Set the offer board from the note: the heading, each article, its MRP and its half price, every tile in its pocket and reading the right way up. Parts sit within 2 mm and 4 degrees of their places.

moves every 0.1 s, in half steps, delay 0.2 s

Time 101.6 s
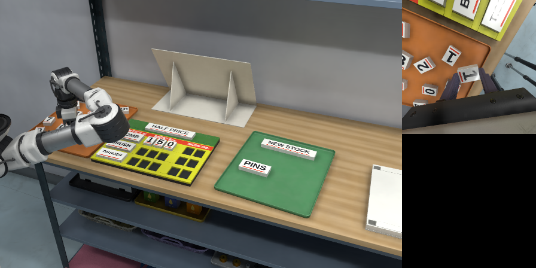C533 R385718577500600500526500403045e437659504

R532500495500462498500
R532500493500464498500
R532500495500464500500
R534500496500462500500
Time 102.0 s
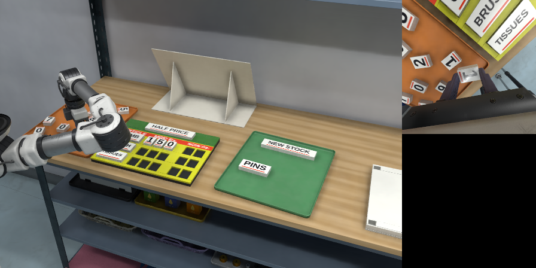C533 R392718576500600500553500415045e439663499

R534500496500462500500
R532500495500464498500
R532500493499464498500
R532500495498462500500
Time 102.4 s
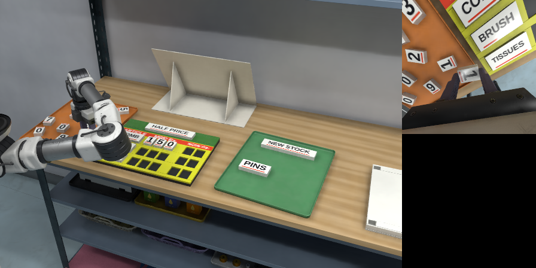C533 R399718575500600500574500433045e439668495

R532500495500462500500
R532500493500462500500e502524484
R532500493500462500500
R532500495500462498500e498504481
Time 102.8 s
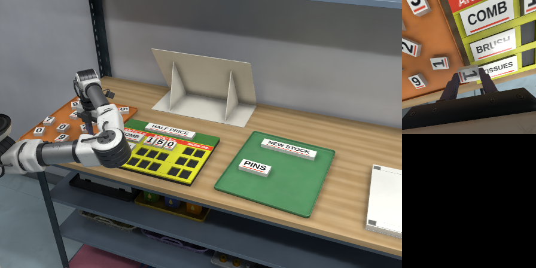C533 R406718573500600500590500457045e439671491

R532500495500464498500e494482480
R532500495500464500500e494482480
R532500495500462500500
R534500496500462500500
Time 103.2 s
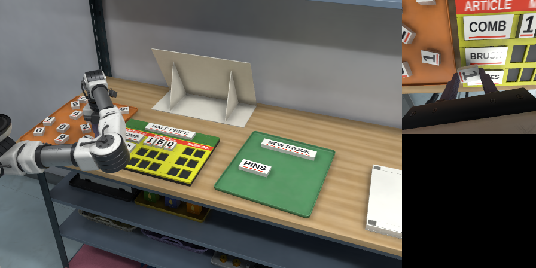C533 R413718572500600500599500484045e439672487

R532500495500462500500
R532500495500462498500
R532500495500462498500
R532500495500464500500e495484487
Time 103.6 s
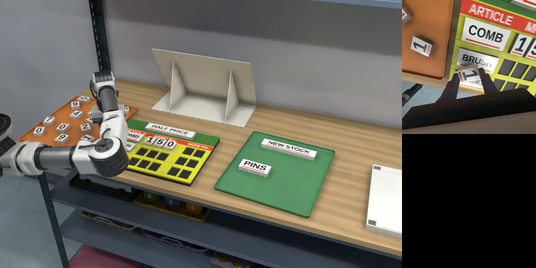C533 R420719571500600500599500513045e439673484

R532500493500464500500e493476486
R532498493500462500500
R532500495500462500500
R534500496500462498500
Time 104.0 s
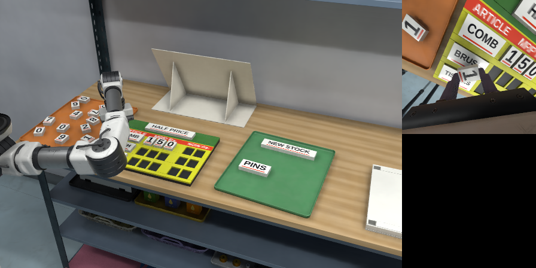C533 R428718570500600500591500541045e438672481

R534500496499462498500
R532500495498462500500
R530500495500464500500
R532500493500464500500
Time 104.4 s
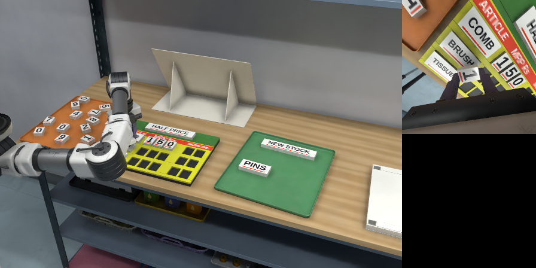C533 R435718569500600500576500565045e438674480

R532500495500462500500e497492493
R530502497500464500500e495476495
R528506496500470498500e496484493
R522510495500476498500
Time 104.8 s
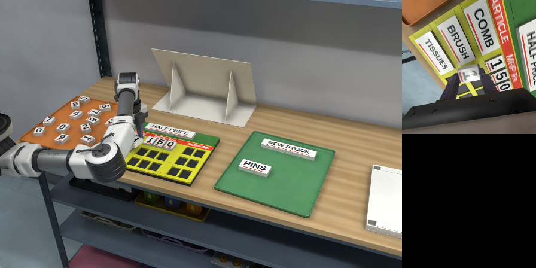C533 R442719568500600500554500584045e438674479

R515512495500482500500
R511510498500488500500
R506508499500492500500
R502508500
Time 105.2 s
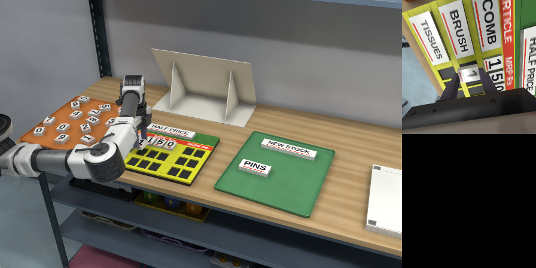C533 R446721567500600500540500592045e437673478

R500508500
R500506500
hold
hold
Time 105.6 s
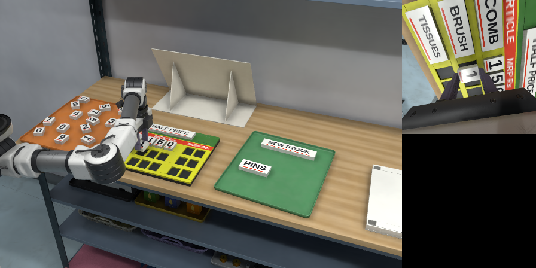C533 R447723567500600500537500593045e437674478

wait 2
R498508501500498500500
R496516501
R498518501500498500500
R500514500
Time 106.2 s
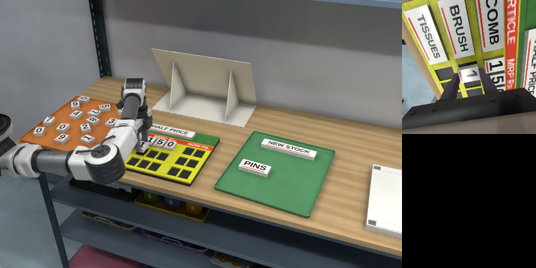C533 R446724567500600500537500593045e437675478

R500512500
R500510500
R500508500
R500506500
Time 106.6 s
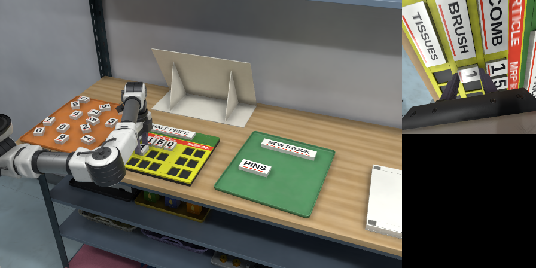C533 R446727567500600500536500593045e437676478

R500504500
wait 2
R500502500500500500515
R500502500500500500509
hold
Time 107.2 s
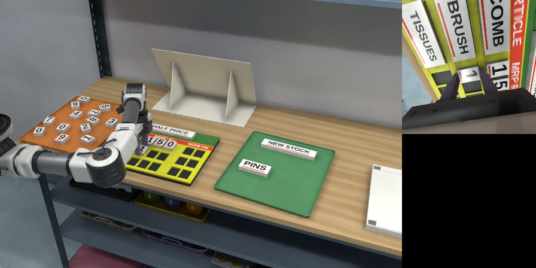C533 R446728567500600500536500593045e438677478

hold
hold
hold
hold
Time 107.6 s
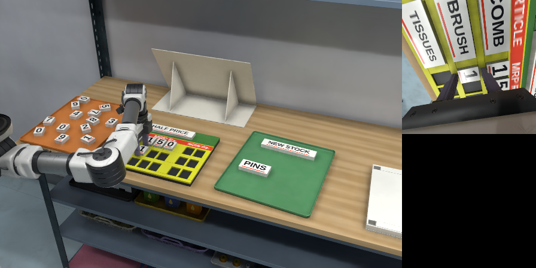C533 R446728567500600500536500593054e438677478

hold
R500492500
R500484500
R500476500
R498470501
R490468508500496500500
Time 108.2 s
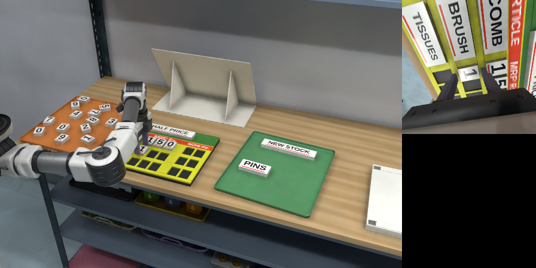C533 R446726567500600500536500593054e437676478

R478472515500492500500
R461478528500486500500
R444484538500480500500
R429492549500474500500
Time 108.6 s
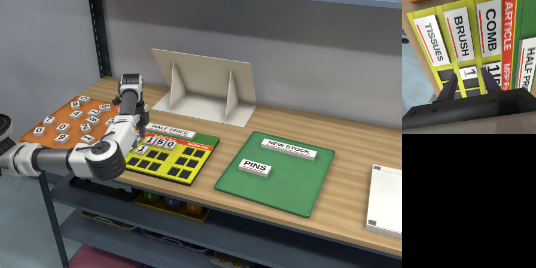C533 R443719570500600500532500595054e438673480

R417496557500468500500
R414498560500466500500
R412498560500468500500
R412500560500468500500
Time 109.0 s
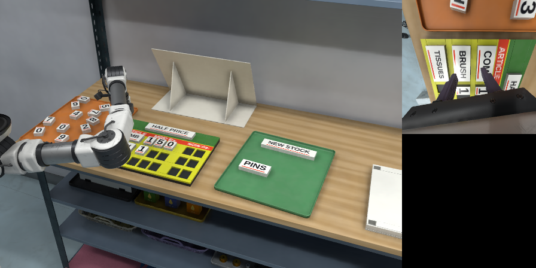C533 R427718581500600500511500599054e439671490

R412500562500466500500
R412504562500466502500
R414508560500468502500
R419514555502470500500
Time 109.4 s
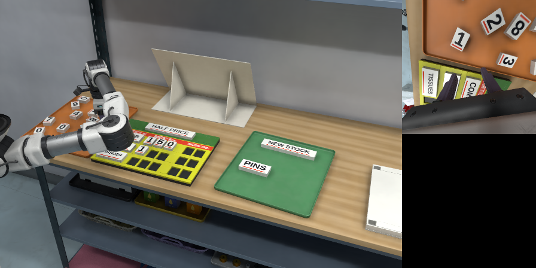C533 R407718594501600500486500599054e440669508

R427516549502474500500
R441518540500478500500
R458518531500484500500
R473516518502490500500
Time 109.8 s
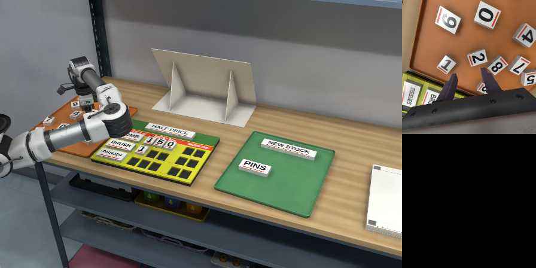C533 R391721605500600500465500594054e436670526

R485510511502494500500
R493504504
hold
hold
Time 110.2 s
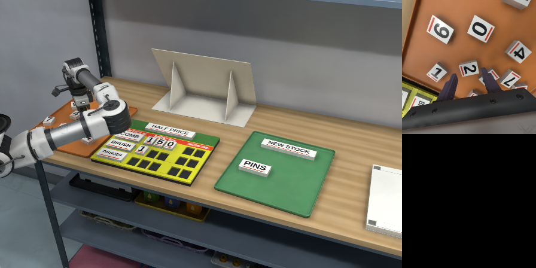C533 R385724609500600500458500591054e434671534

hold
hold
R500510500
R499518498
R499524498e501518502
